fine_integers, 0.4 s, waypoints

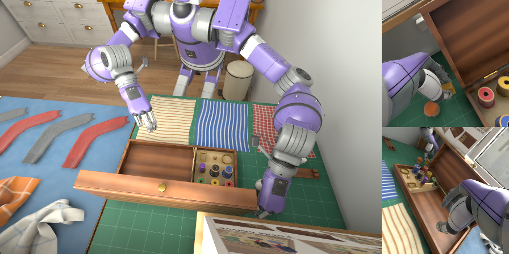R 532 45 903, 11 13 -99, 62 76 17, 35, tips 15 22 124, 23 72 126, 6 72 125, -10 40 66. L 634 430 834, 4 -17 -99, -98 -20 0, 11, tips 14 -33 124, 25 -58 126, 7 -60 125, -10 -42 56. Base. Camera 815 311 1379, -54 -22 -81, -37 93 0
53235,4469,90310,10345,28926,2433,3507,1518,2203,12405,2349,7227,12580,602,7193,12511,-1000,4016,6572,63438,42950,83362,23503,-19106,2049,1089,1442,-3322,12417,2466,-5817,12572,678,-6006,12505,-983,-4248,5636,0,0,0

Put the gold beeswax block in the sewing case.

53218,4473,90318,10347,28919,2427,3481,1514,2160,12405,2395,7247,12577,597,7130,12506,-1002,4039,6589,55189,40542,85815,18455,-23711,1615,0,1668,-5140,11803,2214,-4854,12215,569,-5333,12198,-983,-4352,5519,0,4,1
